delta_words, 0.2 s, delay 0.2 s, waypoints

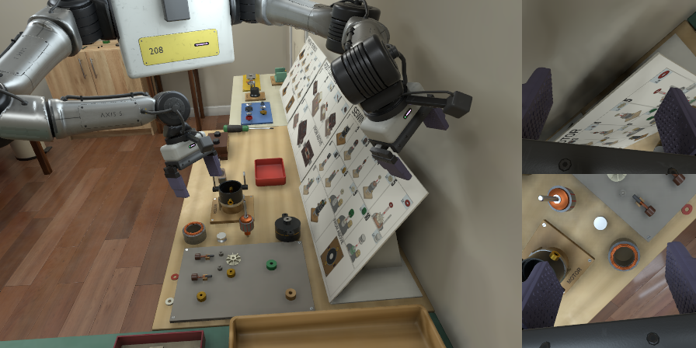R -165 435 677, 25 95 -19, -61 0 -79, 94. L 242 284 517, 60 79 13, -65 57 -50, 94. Base. Camera 1415, -3 53 85, 100 5 0

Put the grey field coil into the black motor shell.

R left 17 down 49 away 6 tipaway 0 close 18 L away 1 B500500500
